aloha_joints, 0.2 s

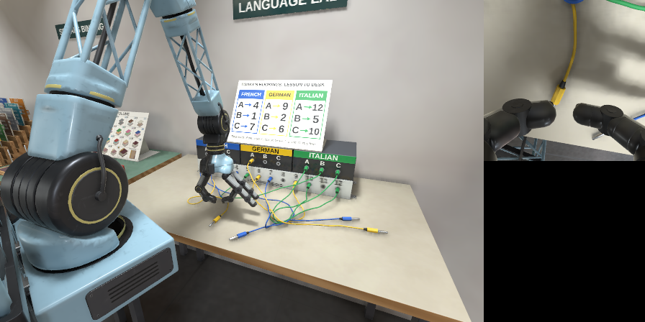R joints -22 24 -4 134 -5 28 78, 469 109 66, -8 -10 -99, 56 -83 4, 16, tips 0 -21 158, 30 125 156, 0 19 160, -30 125 157. Torso joints 477. Base. Camera 5 -466 501, 66 66 -36, 70 -72 -2
[-0.378, 0.426, -0.078, 2.343, -0.085, 0.487, 1.356, 0.11, 0.000, -0.021, 0.158, 0.030, 0.125, 0.156, 0.000, 0.019, 0.160, -0.030, 0.125, 0.157, 0.477, 0.000, 0.000, 0.000]

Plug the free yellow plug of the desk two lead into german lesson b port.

[-0.373, 0.488, -0.073, 2.352, -0.088, 0.408, 1.336, 0.11, 0.000, -0.021, 0.157, 0.030, 0.125, 0.156, 0.000, 0.019, 0.160, -0.030, 0.125, 0.157, 0.477, 0.000, 0.000, 0.000]
